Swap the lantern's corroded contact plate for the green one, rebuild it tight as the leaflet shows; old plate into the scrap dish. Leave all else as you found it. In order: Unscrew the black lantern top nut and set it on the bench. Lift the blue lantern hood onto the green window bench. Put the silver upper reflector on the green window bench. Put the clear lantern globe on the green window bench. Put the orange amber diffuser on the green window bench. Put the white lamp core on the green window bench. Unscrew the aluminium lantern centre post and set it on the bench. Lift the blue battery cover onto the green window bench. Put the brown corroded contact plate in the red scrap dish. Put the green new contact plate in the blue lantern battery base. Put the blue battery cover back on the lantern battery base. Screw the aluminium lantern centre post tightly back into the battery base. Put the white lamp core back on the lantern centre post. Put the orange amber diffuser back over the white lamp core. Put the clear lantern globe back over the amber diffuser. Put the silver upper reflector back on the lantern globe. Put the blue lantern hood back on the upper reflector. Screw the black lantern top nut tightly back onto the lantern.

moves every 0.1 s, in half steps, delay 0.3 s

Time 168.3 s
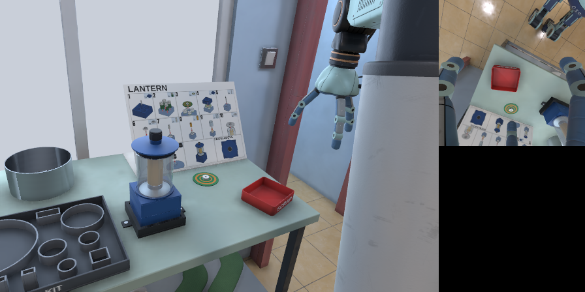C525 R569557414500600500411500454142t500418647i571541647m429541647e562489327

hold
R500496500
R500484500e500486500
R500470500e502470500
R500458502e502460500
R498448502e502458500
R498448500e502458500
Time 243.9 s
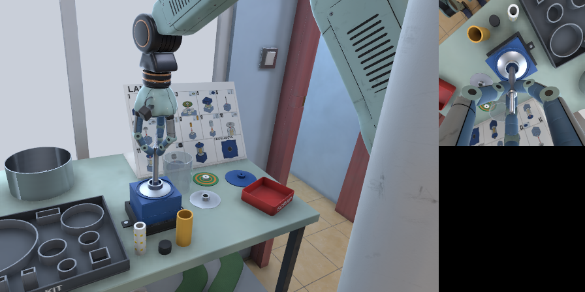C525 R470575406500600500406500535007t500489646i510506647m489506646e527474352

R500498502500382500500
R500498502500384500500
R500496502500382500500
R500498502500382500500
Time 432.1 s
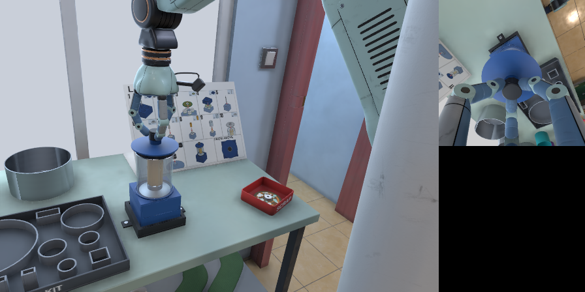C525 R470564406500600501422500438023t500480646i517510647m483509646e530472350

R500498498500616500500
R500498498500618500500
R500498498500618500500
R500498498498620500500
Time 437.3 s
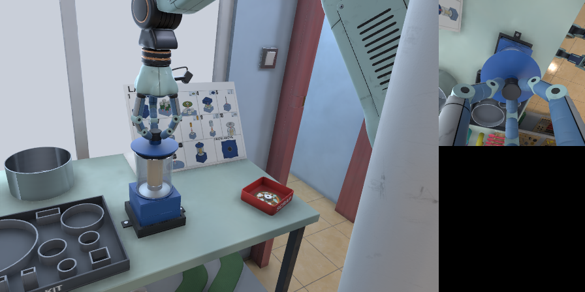C525 R470564405500600500501500400023t500480646i516510646m483510646e529472350

R500498500500618500500
R500498500500620500500
R500498500500618500500
R500498500500618500500
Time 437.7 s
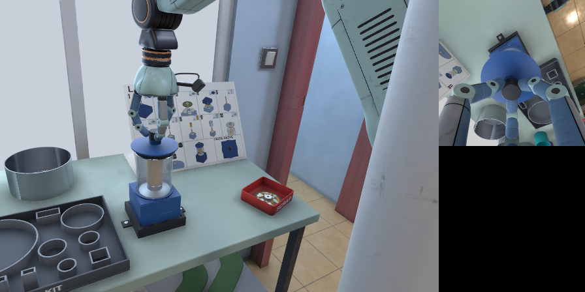C525 R470564405500600500430500429023t500480646i516510646m483510646e530472350

R502498500498616500500
R502498500498610500500
R502498500500568498500
R502498500500524498500
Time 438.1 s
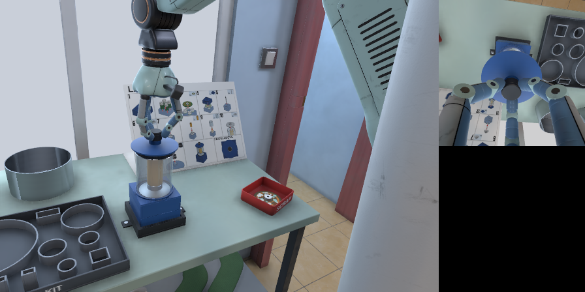C525 R469564405499600501401499510023t500480646i516510646m483510646e530472350

hold
hold
R502498500500524500500t500515493i482488489m517487490
R502498500500550500500t500520490i476485484m523484485
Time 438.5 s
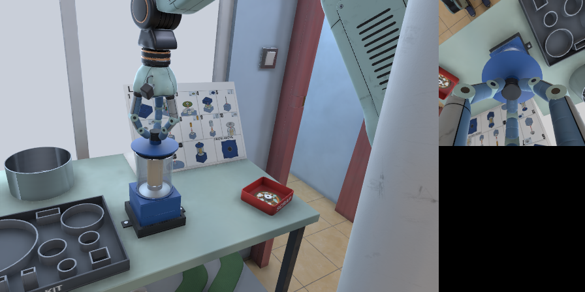C525 R470564405500600500413500550023t500480646i516510646m483511646e529472350

R502498500500560500500t500520489i475485483m524483484
R502498498500560500500
R502498498500560500500t500520489
R502498500500560500500m523483484
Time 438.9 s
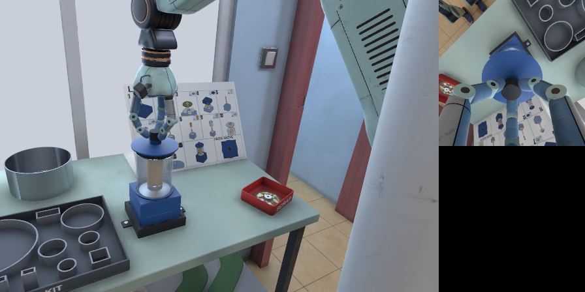C525 R470564406500600500428500569022t500481646i516510646m483510646e529472350

R502498500500560500500
R502498500500558500500
R502498498500558500500
R500498498500560500500
